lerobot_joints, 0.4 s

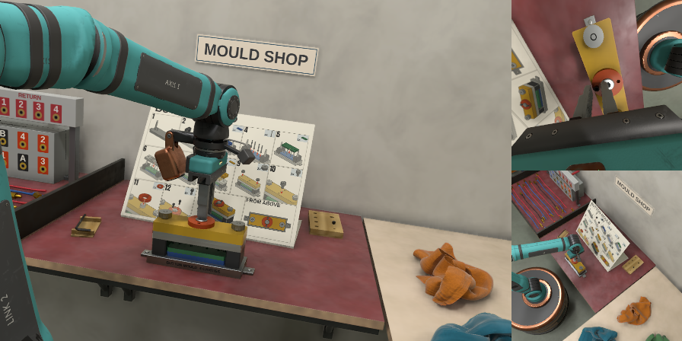R joints -2 -18 121 0 76 -103, 470 14 115, 0 0 -100, -97 -26 0, 17. Base. Camera -311 -484 444, 87 43 -24, 47 -88 11
{"j1.pos": -2.0, "j2.pos": -17.7, "j3.pos": 120.9, "j4.pos": -0.1, "j5.pos": 76.5, "j6.pos": -103.1, "grip.pos": 16, "forward.pos": 0.0, "left.pos": 0.0, "turn_left.pos": 0.0}

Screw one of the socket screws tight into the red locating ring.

{"j1.pos": -2.0, "j2.pos": -17.6, "j3.pos": 120.8, "j4.pos": -0.1, "j5.pos": 76.8, "j6.pos": -164.5, "grip.pos": 16, "forward.pos": 0.0, "left.pos": -0.1, "turn_left.pos": 0.0}
